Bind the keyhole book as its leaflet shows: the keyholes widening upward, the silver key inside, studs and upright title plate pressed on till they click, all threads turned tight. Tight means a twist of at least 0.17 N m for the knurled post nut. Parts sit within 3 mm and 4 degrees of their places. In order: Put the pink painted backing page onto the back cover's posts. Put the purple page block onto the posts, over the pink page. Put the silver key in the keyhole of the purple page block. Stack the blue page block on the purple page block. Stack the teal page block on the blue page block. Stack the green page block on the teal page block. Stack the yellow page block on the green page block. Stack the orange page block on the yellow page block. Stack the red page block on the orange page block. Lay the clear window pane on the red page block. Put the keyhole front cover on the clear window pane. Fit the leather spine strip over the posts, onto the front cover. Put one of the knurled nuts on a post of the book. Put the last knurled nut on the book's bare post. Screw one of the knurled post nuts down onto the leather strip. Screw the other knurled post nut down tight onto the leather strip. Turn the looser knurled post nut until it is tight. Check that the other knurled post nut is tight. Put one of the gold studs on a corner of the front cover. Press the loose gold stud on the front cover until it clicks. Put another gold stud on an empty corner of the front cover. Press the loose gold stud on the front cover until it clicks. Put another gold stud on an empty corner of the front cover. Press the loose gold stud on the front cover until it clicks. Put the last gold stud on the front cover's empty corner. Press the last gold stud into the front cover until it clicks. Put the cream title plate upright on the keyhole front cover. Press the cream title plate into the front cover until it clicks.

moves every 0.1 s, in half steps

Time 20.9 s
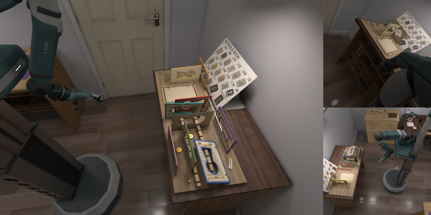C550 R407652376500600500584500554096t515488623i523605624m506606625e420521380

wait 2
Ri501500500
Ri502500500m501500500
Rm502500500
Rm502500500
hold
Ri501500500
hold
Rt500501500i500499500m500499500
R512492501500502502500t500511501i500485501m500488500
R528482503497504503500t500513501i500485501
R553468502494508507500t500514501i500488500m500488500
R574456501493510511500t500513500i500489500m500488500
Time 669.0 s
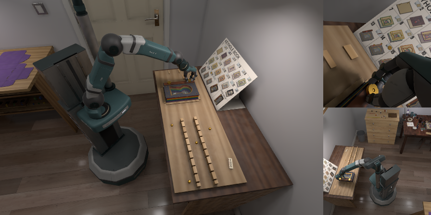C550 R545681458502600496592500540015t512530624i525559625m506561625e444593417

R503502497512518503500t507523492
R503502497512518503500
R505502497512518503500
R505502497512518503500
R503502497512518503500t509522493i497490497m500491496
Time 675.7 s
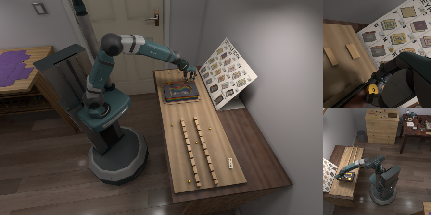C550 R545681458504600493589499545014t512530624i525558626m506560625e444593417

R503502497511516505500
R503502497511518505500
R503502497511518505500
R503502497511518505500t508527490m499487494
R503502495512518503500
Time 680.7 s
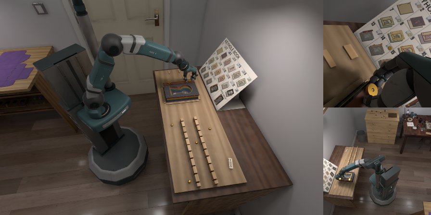C550 R546681457503600495591500542026t515526624i524565626m507567625e444593417

Rt500505500i500494500m500495500
Rt500505500i500494500m500495500
Rt500500499i500498500m500495500
R500504500t500500499i500499499m500495500
Rm500495500
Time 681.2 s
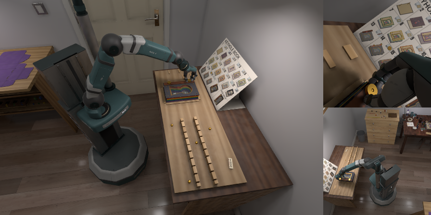C550 R546680458503600495591500542020t515527624i524561626m507561626e444593417

Rt500507499i500495499m500498499
Rt501516497i499491498m499495497
Rt502524493i498487496m499491495
Rt503525492i497487495m499490495
Ri497486495m499490495
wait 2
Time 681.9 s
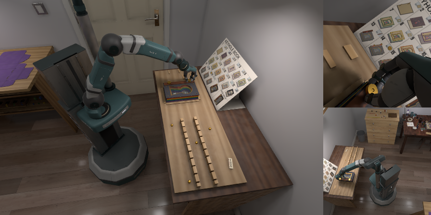C550 R546681458503600495591500542015t514529624i524560626m505559625e444593417

R500502498504506501500
R500502498509512504500
R503502497511516505500
R503502497511518505500
R501502496512518503500
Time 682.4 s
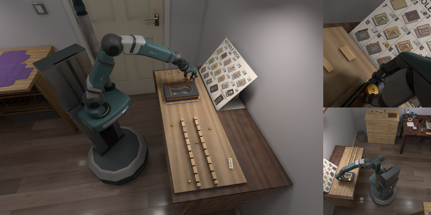C550 R546681458500600501595500532015t513529624i524559626m505559625e444593417

R501502496512518503500
R501502496512516503500t507524492
R501502496512516503500
hold
hold
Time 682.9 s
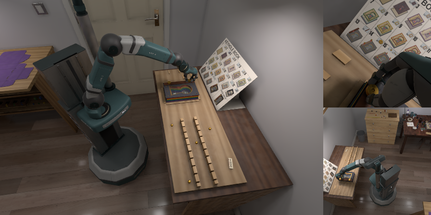C550 R546681457498599510598500520015t511529624i524559626m505559624e443593416

R500502498502502500500t509524492
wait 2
Rt507519494i498490496m500492497
Rt502506499i499496499m500497499
Rt500499500i500501500m500501500
Rt500497500i500503500m500503500
Rt500495500i500505500m500505500
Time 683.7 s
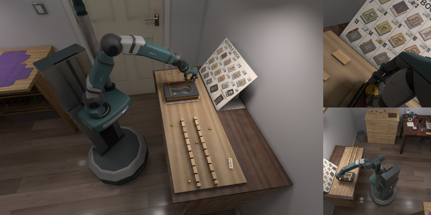C550 R546681457498599511598500519019t511527624i525561626m505561624e443593416

Rt503493500i500511500m500510501
Rt504493500i499508500m501510501
Rt504495500m501510501
Rt503498500
Rt501502500m501506501
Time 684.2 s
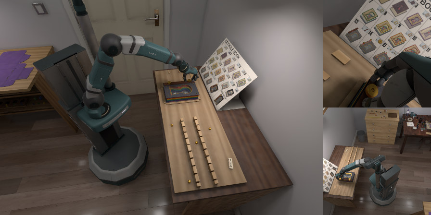C550 R546681457498599511598500519036t515520624i524570626m506571624e443593416

Rt500503500
Rm501503502
Rt500502500i500498499m500503501
R500502500500498500500t500509499i500495499m499497500
R500502502496494499500t501516496i499492498m499493498
R500502502490488498500t501517496i499493498m499492498
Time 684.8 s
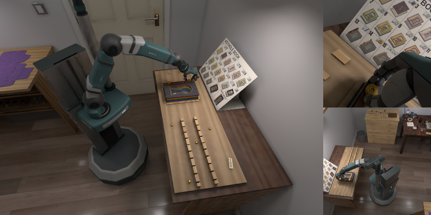C550 R546681457499600510598499521025t516528624i523565624m506570624e443593416

R501500502488484497500t499495501i501505501m500500501
R503498505488484497500t499493502
R501498502490488498500t499492501i501506501
R500500502496494499500
hold
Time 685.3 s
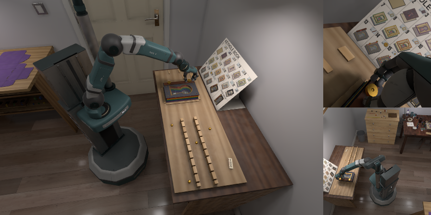C550 R546681457500600501595500532033t515522625i524570625m506569625e444593416

R500500500
R499500498508510502500i500499500
R501502496516522504500
R501502494519528505500t500500501
R501504494521530505500t500502500
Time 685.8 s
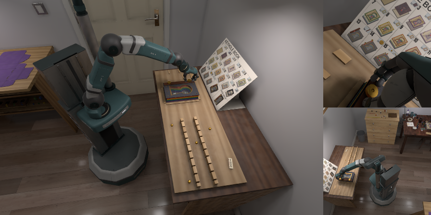C550 R546681457498599511598499520034t515521625i524569625m506569625e443593416

R499504496516520504500m500501501
R499506498506508501500t501502499
hold
Rt500501500m500501501
hold
R500504500492490500500
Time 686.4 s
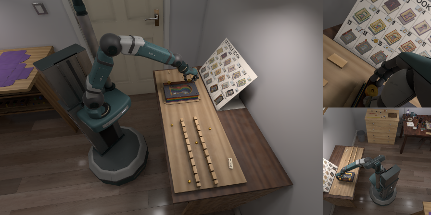C550 R546680457499598517599499510031t515524624i524569625m507569625e443592415

R500504502484478500500m500502501
R499504504480472497500
R499502506479470495500
R499502506479468495500
R499502506479468493500m500502501
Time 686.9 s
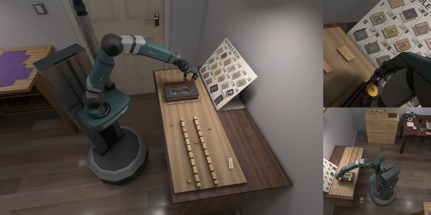C550 R546681457500600500594500534031t515524624i524569625m506570625e444593417

R497502505480470491500
R495504505481470491500m500499500
R497504503487480493500t499499500
R500504500495492497500m500499499
hold
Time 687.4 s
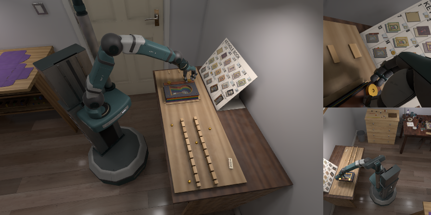C550 R546681458508599488585500553030t516525624i524569625m506570626e444593417

Rt499502500i500497500m500496499
Rt499504500i500496500m500495500
Ri500496500
Rt500504500i500496500m500496500
Rt500504500i500496500m500495500
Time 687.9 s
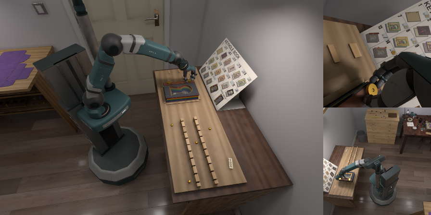C550 R546680458508599488585500553023t515527624i524565625m506565625e444593417

Rt500505500i500496500m500495500
Rt500505500i500495500m500495500
Rt500501500i500495500m500501500
Rt501511497i499496499m500495498
Rt502524492i498492496m499489495
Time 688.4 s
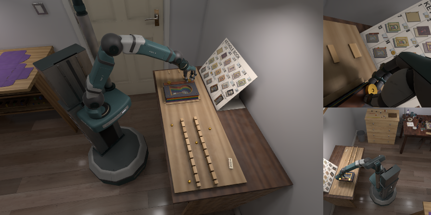C550 R546680458508599488585500553017t515528625i524560626m507561625e444593417

Rt504534486i497486494m499484493
R502504499505510503500t504533486i497486494m499485493
R505504497515522508500t504533486i497485494m499485492
R505504497519530509500
R505504495521532507500
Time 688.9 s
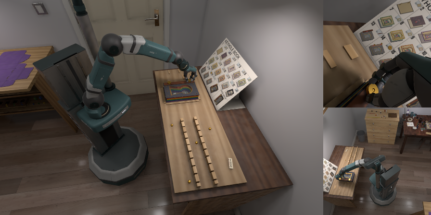C550 R545681458501600497592500539014t512530624i524559625m505560624e444593417

R503502495521532507500
R503502495521532505500t509533486m500485493
R504504493521532505500
R504504493522532503500
R501504494516522502500
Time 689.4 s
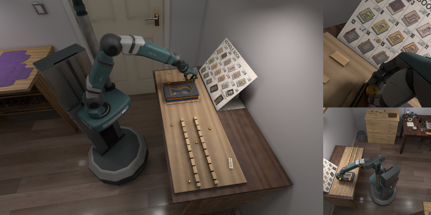C550 R546681457498599516599500513014t509531624i524559625m506560624e443593416

R501504496508510502500t513533486
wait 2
Rt509521494i498491497m500491497
Rt501504499i500498499m500498499
Rt500498500i500502500m500502500
Rt500497500i500504500m500504500
Rt502493500i500508500m500508501
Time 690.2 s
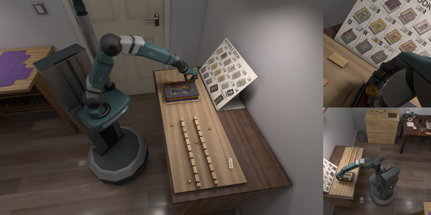C550 R546681457498598517599500511018t508528624i525561625m506562624e443592416

Rt504493500i500509500m500510501
Rt506493500i499506500m500511501
Rt506496501i499503501m500510502
Rt504499501
Rt501502500m500506502
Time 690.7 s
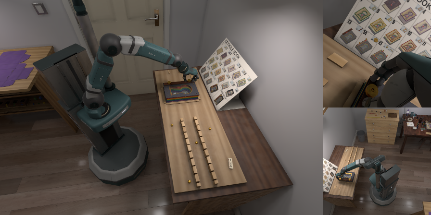C550 R546681457499598517599500510035t516521624i524570626m506571624e443592415

Rm500506502
Rt499502500
Rm500505503
R500504502496496501500
R501500506488484499500t500501500m500504503
R500498510482474498500
R500500510479470495500m500502501
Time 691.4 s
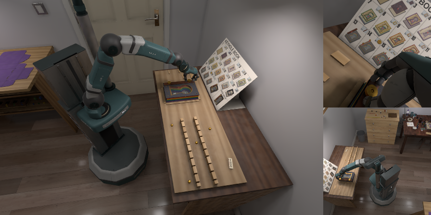C550 R546680458498600510598500521034t515523624i524570626m506574627e443593416

R497500505479470495500
R497500505479470493500m500499500
R496500507480470491500m500497499
R496502507481470491500m500496499
R496504507483474492500m500497499
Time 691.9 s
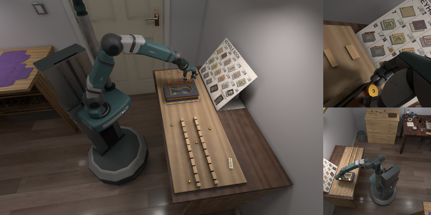C550 R545680458505599491588500548033t515524624i524570626m506572626e443593417

R497502503491486496500m500498499
hold
R500502500500500500500
Rt500504500i500494500m500495500
hold
Rt500505500i500494500m500495500
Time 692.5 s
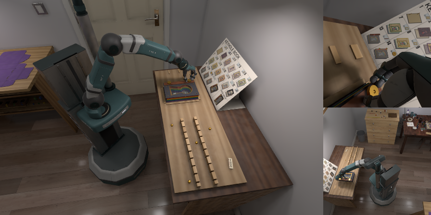C550 R545680459508599487585500553026t515526624i524566626m506566625e443593417

Rt500505500i500494500m500495500
Rt500505500i500494500m500495500
Rt501500500i500493500m500495500
Ri500493500m500500499
Rt500500499i500493499m500501499
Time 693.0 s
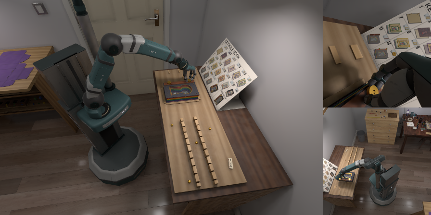C550 R545680459508599487585500553018t515527625i524557626m506562626e443593417

Rt501506499i499497499m500497499
Rt502517496i498494497m500491498
Rt503526492i497489495m499487495
Rt503529490i497486494m499486494
R500502498504504501500
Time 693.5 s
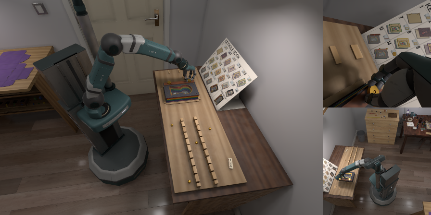C550 R545681459508599488585500553014t514529624i524555625m506561626e443593418

R503500497511516505500m500486493
R505500495517526508500
R505500495520530509500
R503500495520532509500t506529489i497489495
R503500495521532507500
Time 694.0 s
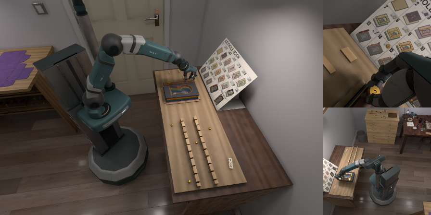C550 R545681459499600502595500531014t512529624i524553625m508562625e444593417

R504502493521532505500
R504502491521532505500t504526490i498492497m497484493
R502500490519528505500
hold
R500502492504506501500t498521491i498493497m499485494
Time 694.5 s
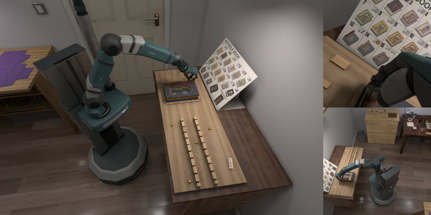C550 R546680459498598517599500511000t522542621i523549624m505560625e443593416

hold
Ri497490496m500485494
Rt496512496i498492497m500487495
R499500498t495507498i498493497m500489496
R500494500500498502500t495504499i499495498m500491497
R499490498t495502499i499496498m500492497
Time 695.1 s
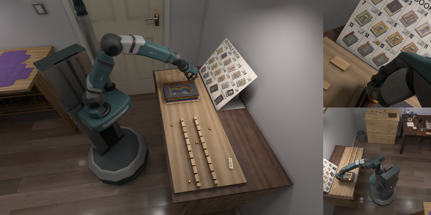C550 R546679460498598518599500511000t520540622i523551625m507559626e443593416

R497486495t496502500i499496499
R497480495t496502500m499494498
R499482496500500500500t497500500i500497499
Rt499501500i500497499
Rm500499500
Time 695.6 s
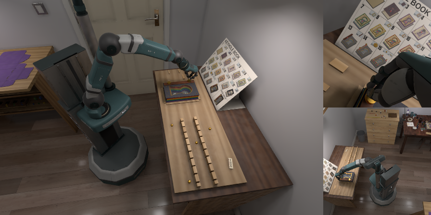C550 R546676459498598517599500511000t516539623i524550625m506553624e442592416

Rt499501502i500501501m501498502
Rt499501501m501498501
R500500500498498500500t499489500i501513500m500513500
R500500498494494499500t499484500i501519500m500518500
R499498498490488498500t500486500i500517500
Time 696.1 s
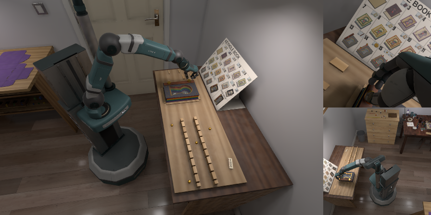C550 R546676459498599515599500515022t515528624i525564626m507566625e442592416

R499498496486484497500
R499500496486482497500
R499500496488484497500
R499500496492490498500
hold
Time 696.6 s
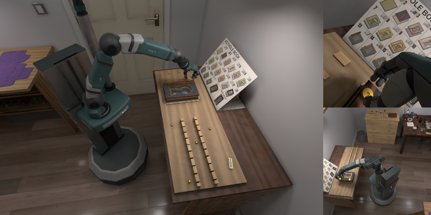C550 R546676457499600505596500527031t515524624i524570626m507569625e442592416

hold
hold
R500502502496494499500
R498504501492488498500
R497508503487480495500
R497508503485476494500
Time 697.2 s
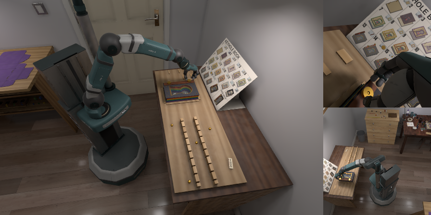C550 R546677457501600499594500535031t515524624i524570626m507569625e443592416

R497510503483476494500
R495510503485476492500
R495508503487480493500
R498506501491486496500
R500510500
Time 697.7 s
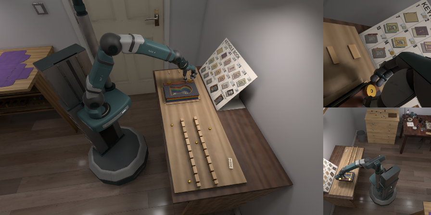C550 R545679458508599488585500553031t515524624i524570626m507569625e443593417

R500512500
R500508500
hold
R500504500t500505500i500493500m500495500
hold
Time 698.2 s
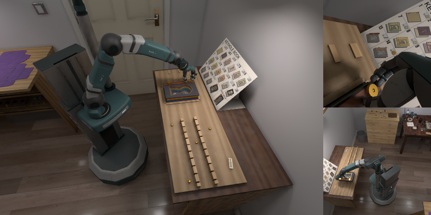C550 R545681458508599487585500553030t515524624i524568626m507568625e443593417

Rt500505500i500493500m500495500
Rt500505500i500493500m500494500
Rt500505500i500493500m500494500
Rt501506500m500500499
Rt501505499i499496499m500497499
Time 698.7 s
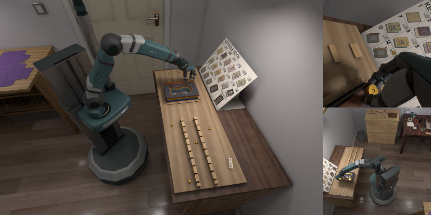C550 R545680458508599487585500553019t514528625i525559627m507563626e443593417

Rt502513496i498493497m499493497
Rt503521493i497489495m499488495
Rt503523492i497487495m499488495
Rm499488495
R500504498503506503500
R501504496509514504500
R503502497511518505500
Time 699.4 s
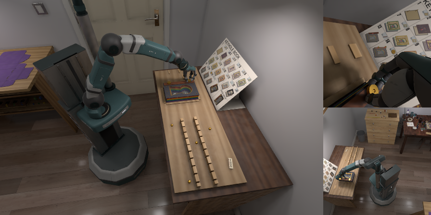C550 R545681458506599490587500549015t513530624i524558626m505562625e443593417

R503502497511518505500
R503502497511516505500
R501502494511516505500
R501502494511518505500
R501502494511518505500
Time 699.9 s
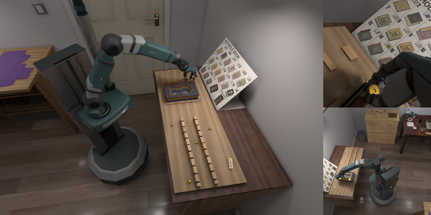C550 R545681458500600499594500535015t511530624i524557626m505562625e444593417

R501502494511518505500t508522493
R501502494512518503500
R501504494512518503500
R501504494511518505500
R501504494511518505500t510522493
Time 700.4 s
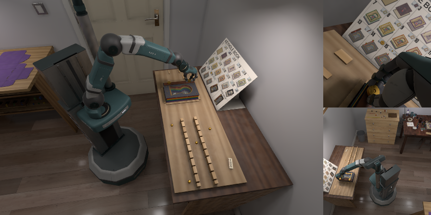C550 R545681458498600510598500521014t509530624i524557626m506562625e443593416

R500504492512518503500
R500504492514518503500t512523493m500489496
R500504492512518503500
R499506494508512502500t514523492
hold
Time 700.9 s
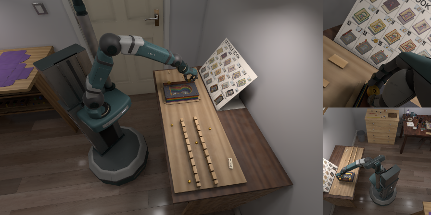C550 R545680458499598519600499509015t508530624i524557626m507562625e442592415

R499506496501504502500
hold
Rt512518495i498491496m499491497
Rt504506499i499497499m500497499
Rt500499500i500501500m500501500
Rt500497500i500503500m500503500
Rt501495500i500505500m500505501
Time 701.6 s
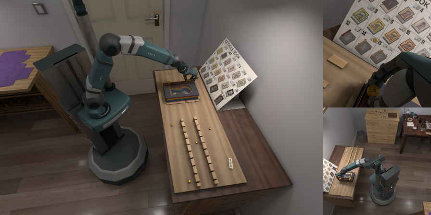C550 R545680458499598520600500508019t508528623i525560626m507564624e442592415

Rt505492500i500513499m499510501
Rt507492501i499512499m499511501
R500504498t507494501i499506500m499511502
Rt503499500m500509502
Rt501506500i500499500m500502502
